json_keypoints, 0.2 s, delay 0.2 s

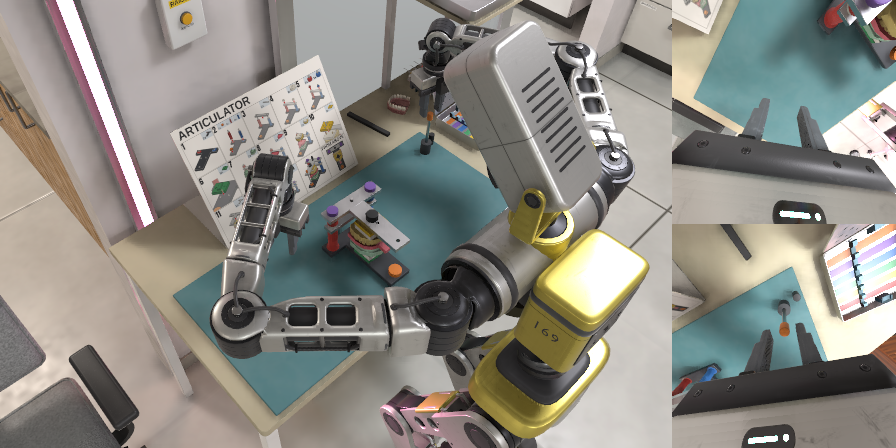R 523 -314 153, 0 -1 -100, -22 -98 1, 33. L 432 237 166, 0 0 -100, -89 -46 0, 40. Base. Camera -203 657 1138, 48 -43 -77, -67 -74 -1
{"right": {"points": [522.9, -313.0, 273.3, 528.4, -287.9, 153.2, 516.6, -339.5, 153.5]}, "left": {"points": [431.9, 237.0, 286.2, 405.3, 223.1, 166.2, 458.7, 250.6, 166.2]}, "base": [0.0, 0.0, 0.000]}

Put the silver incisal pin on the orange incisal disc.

{"right": {"points": [521.8, -312.6, 250.3, 527.3, -287.3, 130.2, 516.0, -339.1, 130.4]}, "left": {"points": [431.8, 237.0, 286.3, 405.3, 223.2, 166.3, 458.6, 250.6, 166.3]}}
